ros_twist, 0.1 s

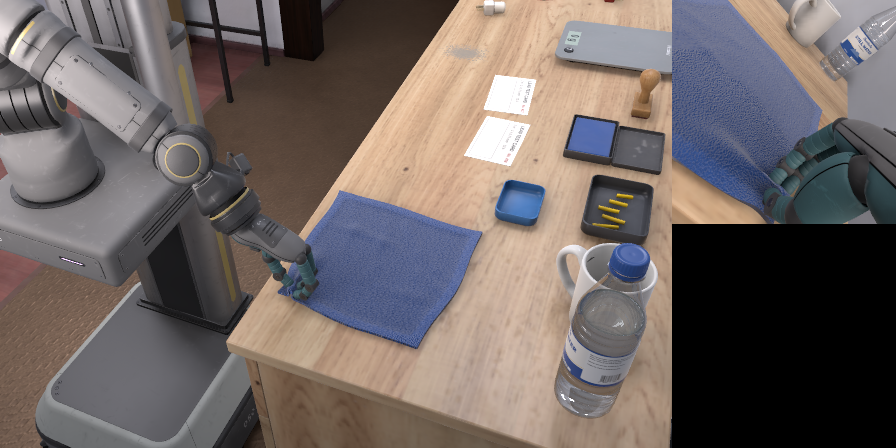R 146 473 792, 0 4 -100, 7 100 3, 4, tips 14 35 100, 17 50 103, 4 53 103. Camera 641 787 1411, -67 -33 -66, -40 92 -5

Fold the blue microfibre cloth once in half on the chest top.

twist: {linear: {x: 0.005, y: 0.013, z: -0.002}, angular: {x: 0.00, y: 0.00, z: 0.00}}
gripper: {position: 0.000}
thumb: {thumb_x: 0.002, thumb_y: -0.005, thumb_z: 0.012}
index: {index_x: 0.008, index_y: -0.010, index_z: 0.004}
middle: {middle_x: 0.000, middle_y: -0.015, middle_z: -0.003}
